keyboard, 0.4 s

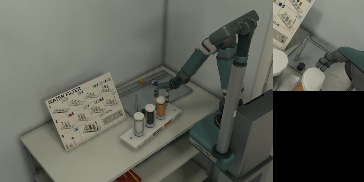R 130 1215 1510, -13 99 -9, -57 0 82, 73, tips 14 3 124, 24 91 126, 7 91 126. Base. Camera 1378, -1 61 79, 100 1 0

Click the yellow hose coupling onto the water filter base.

> r20 x1
